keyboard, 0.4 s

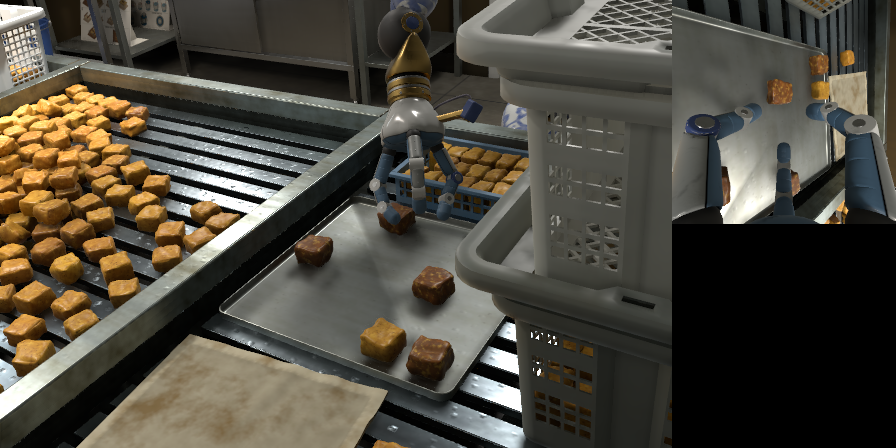R 62 494 847, -1 74 -68, -88 -33 -34, 58, tips 0 -37 146, 32 18 146, -32 18 146. Base. Camera 590, -5 51 86, 100 10 0

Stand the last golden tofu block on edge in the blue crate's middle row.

> a27 f11 s84 i3 e22 l1
